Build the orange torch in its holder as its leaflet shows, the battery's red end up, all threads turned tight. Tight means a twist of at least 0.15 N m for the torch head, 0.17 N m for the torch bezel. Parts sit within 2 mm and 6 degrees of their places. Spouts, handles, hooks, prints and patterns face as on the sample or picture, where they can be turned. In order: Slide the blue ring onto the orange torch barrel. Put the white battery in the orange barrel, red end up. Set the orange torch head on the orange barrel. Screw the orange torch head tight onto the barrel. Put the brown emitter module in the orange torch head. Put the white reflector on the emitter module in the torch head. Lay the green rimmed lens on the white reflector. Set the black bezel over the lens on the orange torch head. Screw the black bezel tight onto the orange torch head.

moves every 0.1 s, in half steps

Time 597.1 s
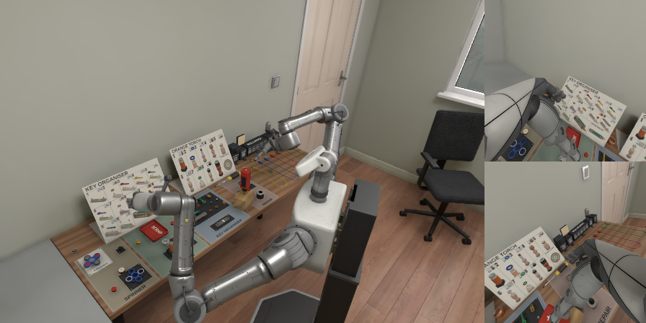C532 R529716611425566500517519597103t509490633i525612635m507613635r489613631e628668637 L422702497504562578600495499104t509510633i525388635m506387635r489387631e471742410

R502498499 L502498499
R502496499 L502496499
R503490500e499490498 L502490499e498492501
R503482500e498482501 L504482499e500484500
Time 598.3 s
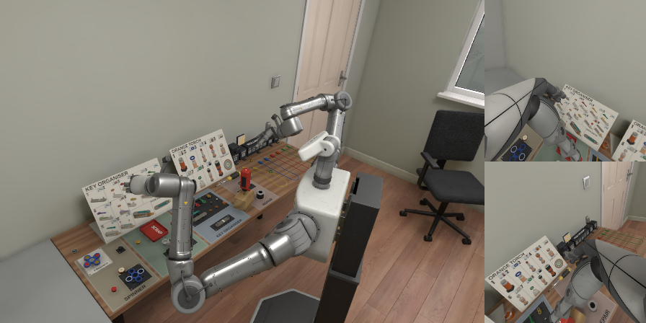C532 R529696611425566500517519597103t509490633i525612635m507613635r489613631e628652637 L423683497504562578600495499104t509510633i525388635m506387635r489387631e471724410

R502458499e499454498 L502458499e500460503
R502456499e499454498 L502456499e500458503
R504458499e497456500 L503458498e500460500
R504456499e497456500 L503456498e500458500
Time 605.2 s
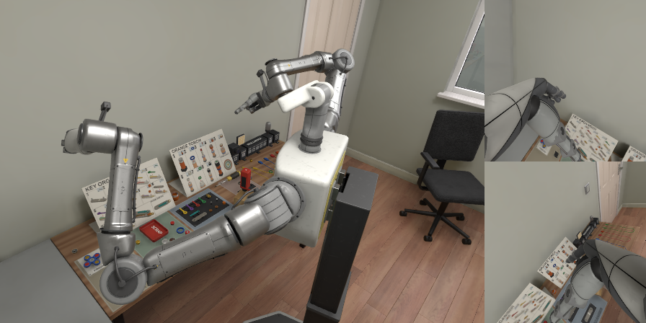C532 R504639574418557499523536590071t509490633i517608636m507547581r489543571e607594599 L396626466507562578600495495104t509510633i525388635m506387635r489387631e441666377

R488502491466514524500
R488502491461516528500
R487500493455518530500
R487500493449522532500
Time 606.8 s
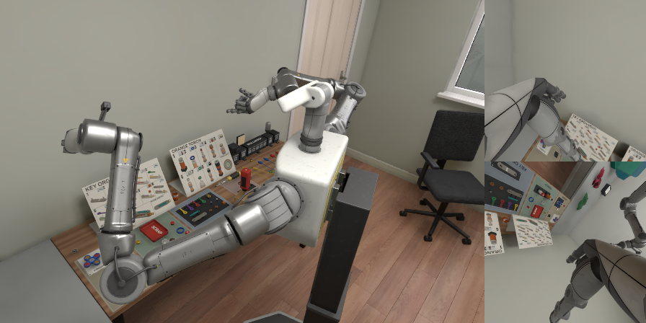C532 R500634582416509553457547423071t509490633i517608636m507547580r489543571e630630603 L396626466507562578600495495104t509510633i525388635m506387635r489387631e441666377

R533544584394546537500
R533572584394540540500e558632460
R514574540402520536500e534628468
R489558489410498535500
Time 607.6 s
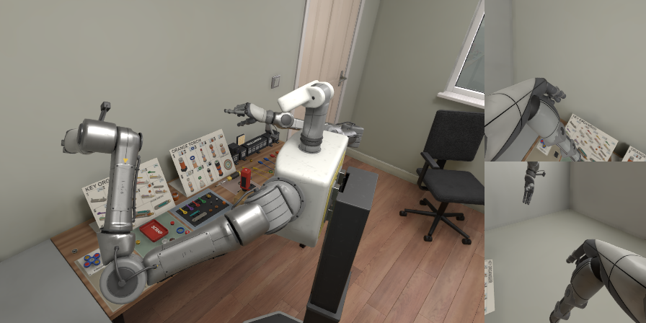C532 R496658589412540526453417470071t509490633i517608636m507547580r489543571e637674594 L396626466507562578600495495104t509510633i525388635m506387635r489387631e441666377

R461548482416500525500e450596488
R455558482418502521500e445590488
R451570480420504514500e439582487
R448580472424506506500e438574485
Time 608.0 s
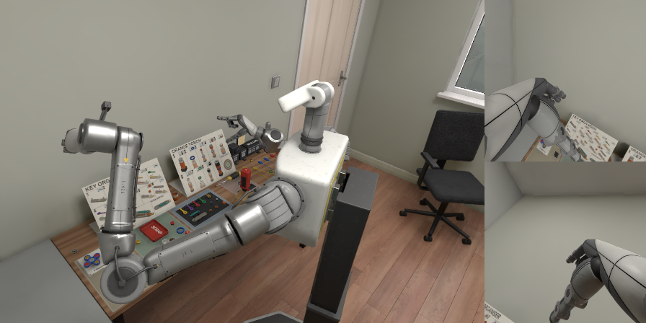C532 R486672584407536504466410526071t509490633i517608636m507547580r489543571e626694590 L396626466507562578600495495104t509510633i525388635m506387635r489387631e441666377

R448588462426504500500e436566487
R448594449432504495500e435558488
R449600438437504488500e435552488
R453600427444502483500e435544488
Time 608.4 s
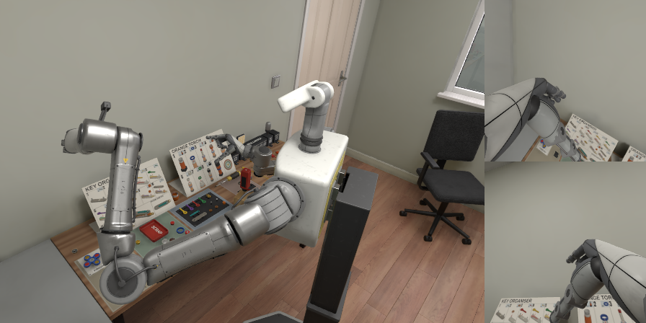C532 R474692573408538488464435567071t509490633i517608636m507547580r489543571e612708586 L396626466507562578600495495104t509510633i525388635m506387635r489387631e441666377

R459598418448498479500e435540488
R465594410454498477500e436534489
R473590404460496475500e437528491
R480582404467494475500e441524490
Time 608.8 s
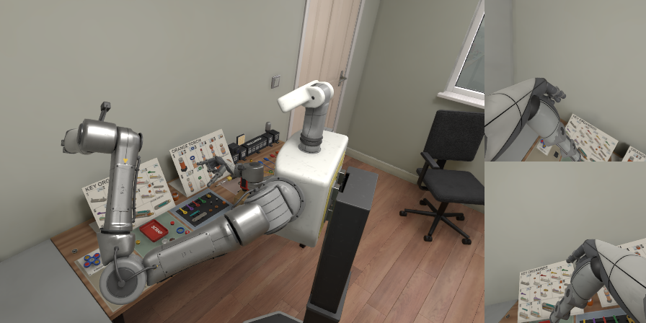C532 R467713552416546472455466582071t509490633i517608636m507547580r489543571e599716582 L396626466507562578600495495104t509510633i525388635m506387635r489387631e441666377

R489576405475494474500e444522490
R495568410477494474500e447516491
R501560418482492476500e454512493
R506550427486492478500e459510494
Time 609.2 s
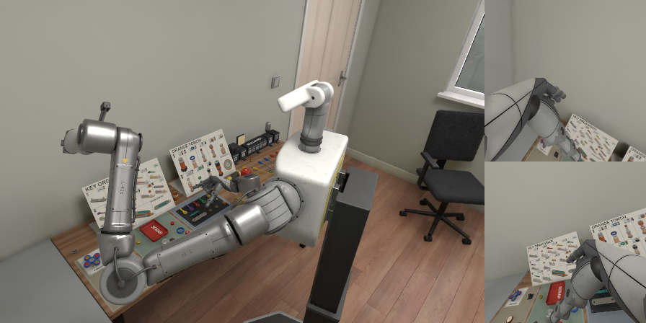C532 R466728533426554461447487584071t509490633i517608636m507547580r489543571e589721579 L396626466507562578600495495104t509510633i525388635m506387635r489387631e441666377

R508542435490492480500e462508494
R509534447492494483500e466506496
R509528457495494487500e473504498
R510520467495496491500e480502498
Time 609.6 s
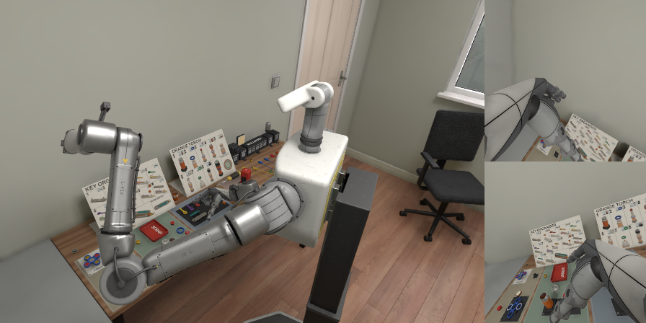C532 R468735523433560456443497582071t509490633i517608636m507547580r489543571e583723577 L396626466507562578600495495104t509510633i525388635m506387635r489387631e441666377

R507510479498498494500
R505504491
hold
hold
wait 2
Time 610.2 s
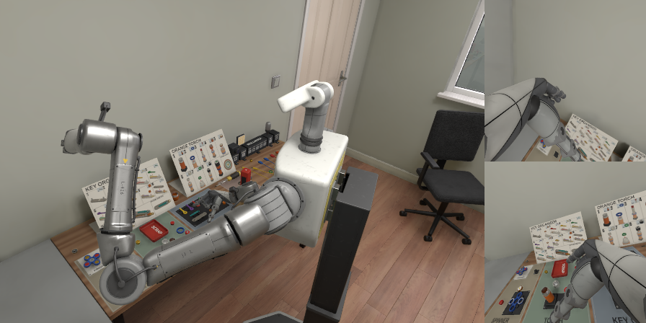C532 R468736520435561454442500582071t509490633i517608636m507547580r489543571e582723577 L396626466507562578600495495104t509510633i525388635m506387635r489387631e441666377

hold
R504498502
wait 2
R503498500
hold
Rt501504501i500501500
R497496500502500496500t501507501i500498500
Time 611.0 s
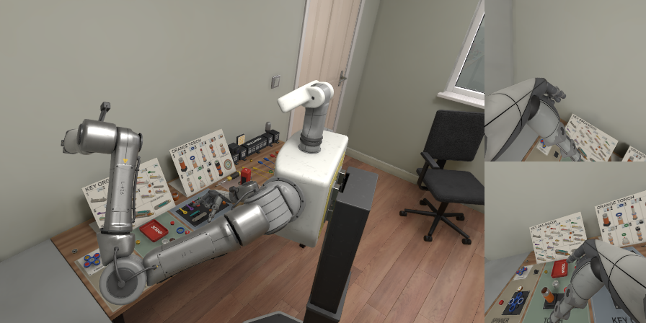C532 R468736520435561454442500582070t509491633i517607636m507547580r489543571e582723577 L396626466507562578600495495104t509510633i525388635m506387635r489387631e441666377

R491496502505502493500t502509501i500494500
R482508504509502488500t502510500i500491500
R475524510512498483500t502510500i500491500
R466532524516494478500t502509497i500491496e439478525
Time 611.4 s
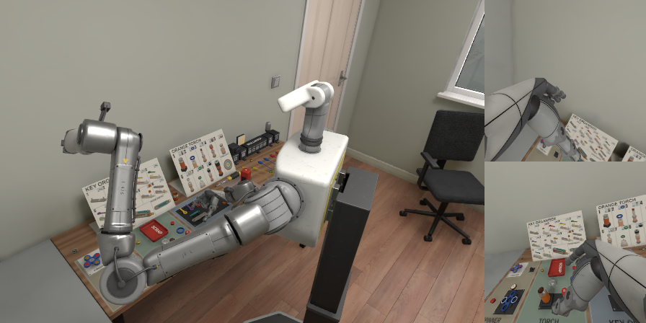C532 R465739521441569458443500582052t511504634i517598636m507547580r489543571e575723577 L396626466507562578600495495104t509510633i525388635m506387635r489387631e441666377

R460534539520490474500t502509494i500490493e428466538
R451546548525486470500t502509491i499491491e425458541
R447558549527480469500t501505495i499496495e423454535
R446564545529476472500t501504495i500497496e423454528
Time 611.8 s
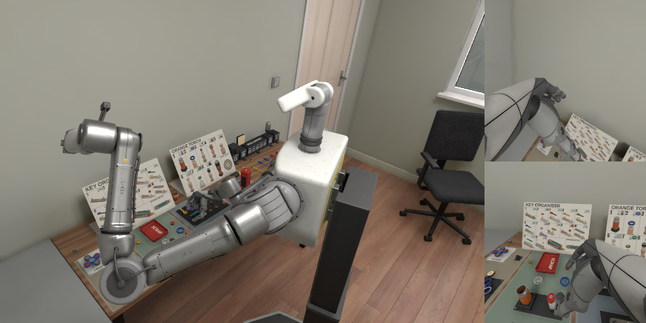C532 R455750531461586466434499575035t514515626i516586627m507547580r489543571e560715585 L396626466507562578600495495104t509510633i525388635m506387635r489387631e441666377

R448566538530472474500t500507500i501493499m500500499r500500499
R449570532533468474500t500499501i500499499m499500500r500500501
R454570526533468477500t500501499i500501500r500500501
R462566520528470481500t500509499i501491497m500500498r500500499e434476491
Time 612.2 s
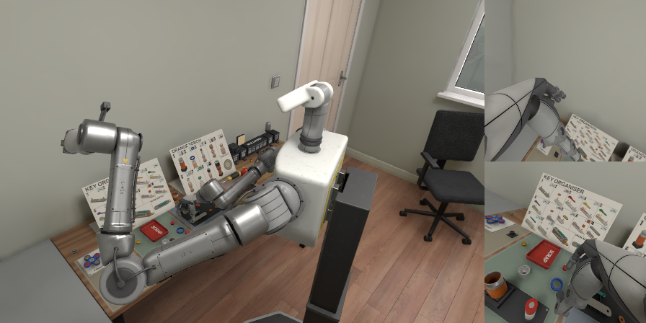C532 R445766538484597482419498558032t514517626i516583626m506547580r489543572e544708586 L396626466507562578600495495104t509510633i525388635m506387635r489387631e441666377

R473562514526472485500t500500499i500500499m501500500r500500499e443480486
R483552508524476489500t500502499i500498499e456490483
R491544502519480492500t499495498i499506500m500500501r500500501e468498482
R496534501513486495500
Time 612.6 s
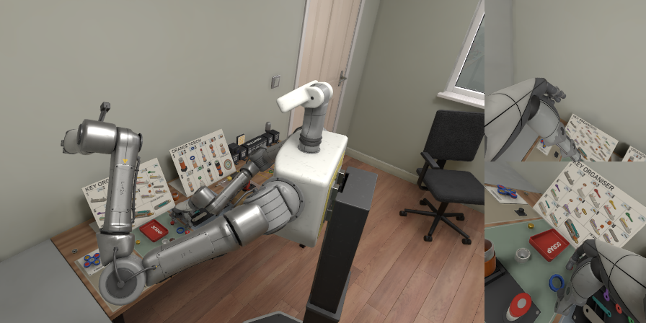C532 R440778541495600497409497542027t515520624i516580624m507547580r489543571e535705583 L396626466507562578600495495104t509510633i525388635m506387635r489387631e441666377

R500522500509490495500
R503512500t500499500
hold
hold
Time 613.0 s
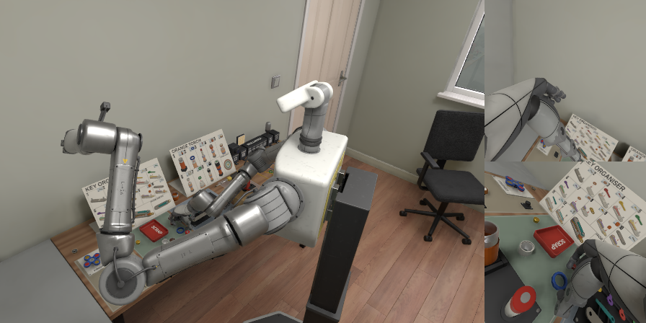C532 R440782541498600501408497538031t514518623i516583624m507547580r489543572e533705582 L396626466507562578600495495104t509510633i525388635m506387635r489387631e441666377

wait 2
R501500502
R500504500
R500506500
R500508500500500503500
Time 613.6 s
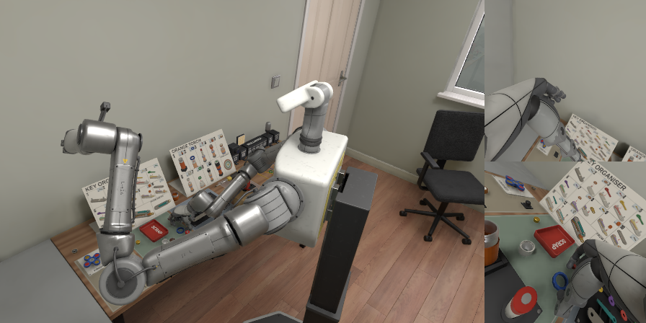C532 R440783541498600501408498538031t514518623i516583624m507547580r489543572e533706581 L396626466507562578600495495104t509510633i525388635m506387635r489387631e441666377

R500508500
R500508500
R501508502
R502510503
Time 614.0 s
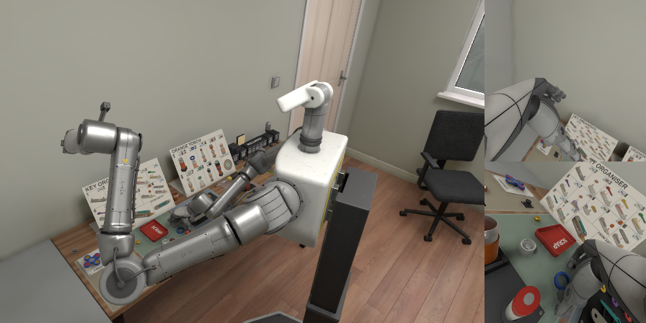C532 R439785541497600501408497538031t514518623i516583624m507547580r489543572e533707580 L396626466507562578600495495104t509510633i525388635m506387635r489387631e441666377

R503510500
R503510500
R503508500
R503510500
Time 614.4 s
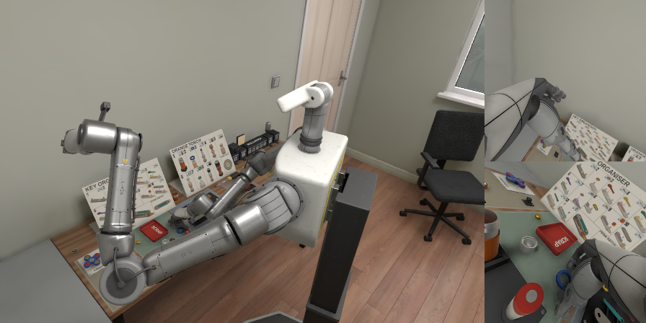C532 R439787541497600501408497538031t514518623i516583624m507547580r489543572e534708579 L396626466507562578600495495104t509510633i525388635m506387635r489387631e441666377

R501498502
hold
Rt500500501
R503500500
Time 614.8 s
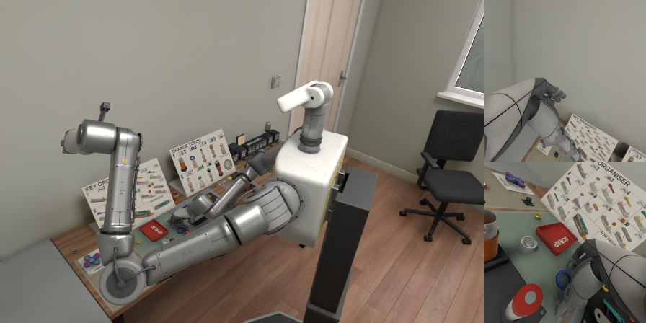C532 R439787541497600501408497538032t514517623i516583624m507547580r489543572e534708579 L395626466507562578600495495104t509510633i525388635m506387635r489387631e441666377

hold
hold
hold
R503502500
R503504500502500499500t500502499i500498499
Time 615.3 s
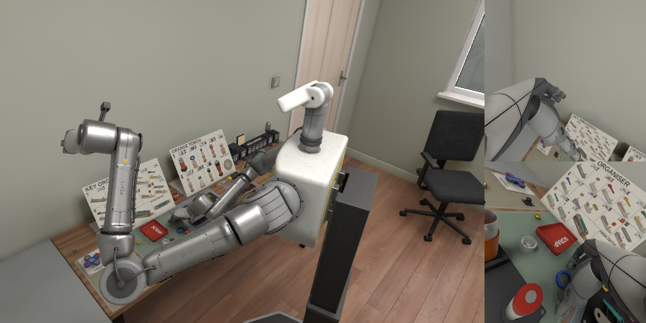C532 R439787541497600501408497538031t514518623i516583624m507547580r489543572e534708579 L396626466507562578600495495104t509510633i525388635m506387635r489387631e441666377

Rt501505499i501495499
hold
Rt501504500i501495500
Ri500496500
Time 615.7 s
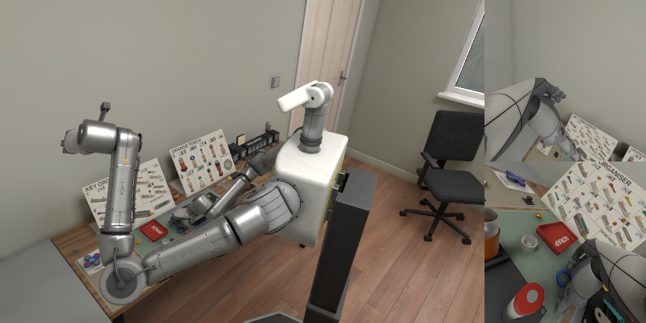C532 R439787541498600501408497538025t515521622i517578623m507547580r489543572e533708579 L396626465507562578600495495104t509510633i525388635m506387635r489387631e441666377

Rt500502501i500496501
Rt500503501i500496501
Rt501504500i501495500
Rt500501500i500499499
Rt500503499i501496498m500500499r500500498
R503500500t500505499i501495498m500500496r500500497
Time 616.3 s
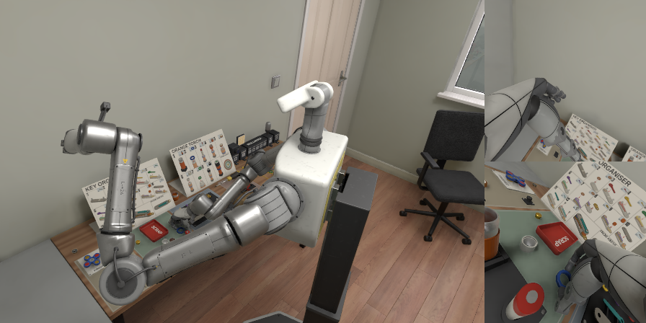C532 R439787541497600501408497538022t515523622i517574623m507547580r489543571e533708579 L396626466507562578600495495104t509510633i525388635m506387635r489387631e441666377

R503494500t500505500r500500497
R503488500t500505500m500500497r500500497
R503480500m500500497r500500497
R503476500t500505499m500500497r500500497
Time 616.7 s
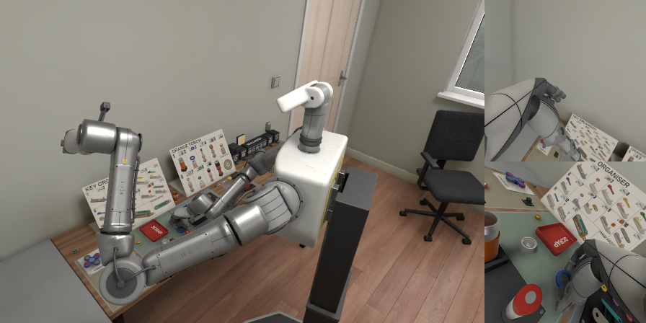C532 R439785541497600501408497538021t515523622i518574623m507547575r489544567e534707580 L396626466507562578600495495104t509510633i525388635m506387635r489387631e441666377

R503472500t500505499m500500497r500501497
R501472502t500505499m500500497r500501497
R501482502
Rt500505499m500501497r500501498
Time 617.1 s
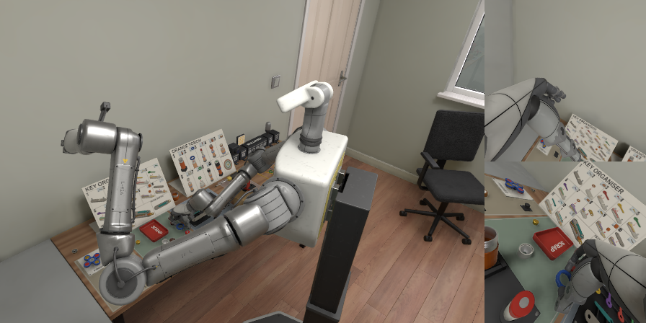C532 R439780541497600502408497538021t515523622i518574623m507547571r489545563e533706581 L396626466507562578600495495104t509510633i525388635m506387635r489387631e441666377

R503498500
hold
R503496500
R503484498
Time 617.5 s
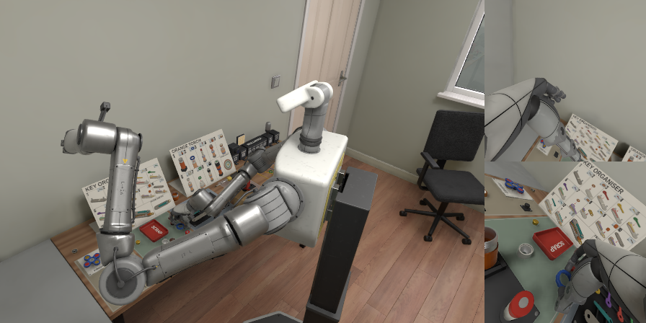C532 R439780541497600501408497538021t515523622i518574623m507548569r489545562e533706582 L396626466507562578600495495104t509510633i525388635m506387635r489387631e441666377

R503468498500496500500e491482512
R502450493500490500500e490468523
R502436486500482500500e487460528
R501422472499470498500e482452532
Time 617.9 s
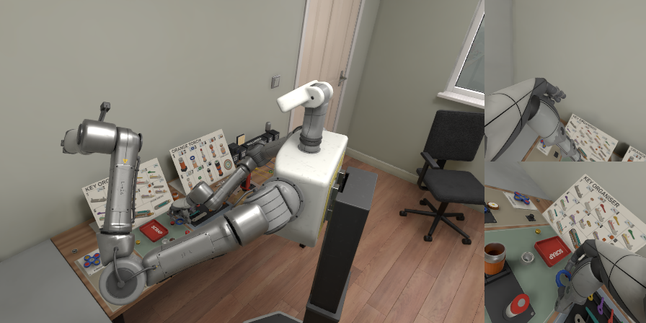C532 R439769538497600501404497529021t515523622i518574623m507548569r489545562e532700586 L396626466507562578600495495104t509510633i525388635m506387635r489387631e441666377

R498416456499460498500e472442529
R497424428499450498500e460442516
R497442408499446496500e448448498
R495472400499448496500e443466479
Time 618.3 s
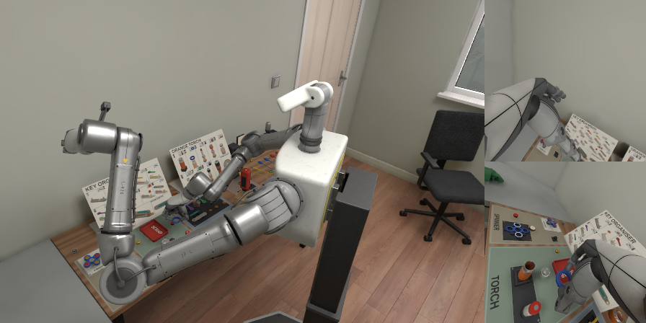C532 R438755522499600501400499493021t515523622i518574623m507548569r489545562e525689590 L396626466507562578600495495104t509510633i525388635m506387635r489387631e441666377

R494500405499456496500e447482468
R496522424500466497500
R497532444499476498500
R501534466497484500500
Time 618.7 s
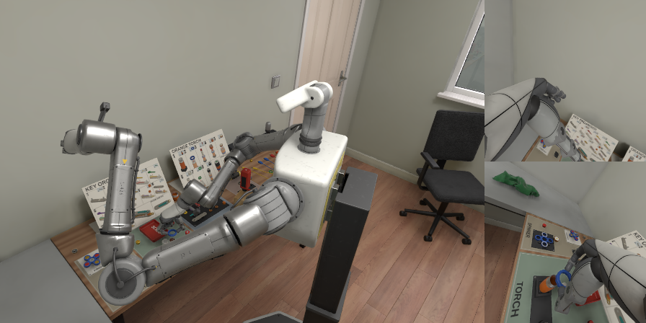C532 R437760507501600501404501471021t515523622i518574623m507548569r489545562e516688583 L395626465507562578600495495104t509510633i525388635m506387635r489387631e441666377

R502526480498492501500
R504514492498496501500
R503504498
R502500503500500500500
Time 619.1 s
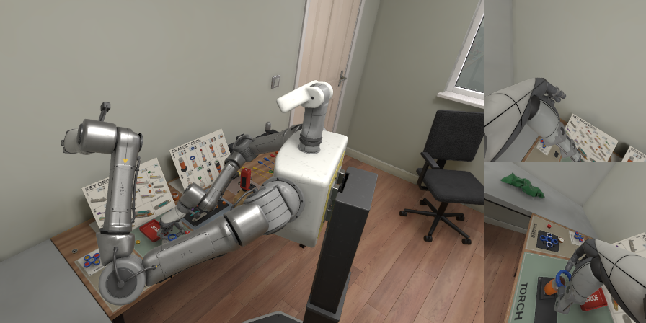C532 R437763506501600500405501468021t515523622i518574623m507548569r489545562e516690580 L396626466507562578600495495104t509510633i525388635m506387635r489387631e441666377

hold
R503498500
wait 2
R501500502
R501504502
R503506500
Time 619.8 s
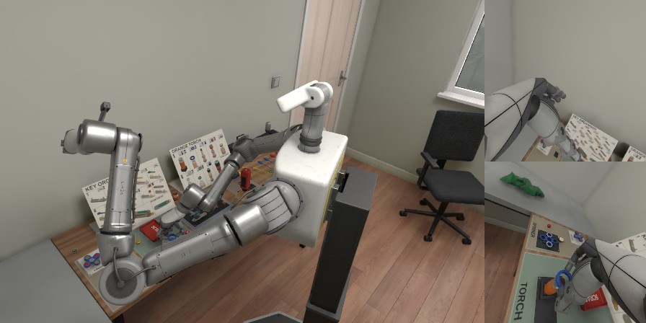C532 R437764506501600500405501468021t515523622i518574623m507548569r489545562e516691580 L396626466507562578600495495104t509510633i525388635m506387635r489387631e441666377

R503508500
R502508503
R502508503
R503508500
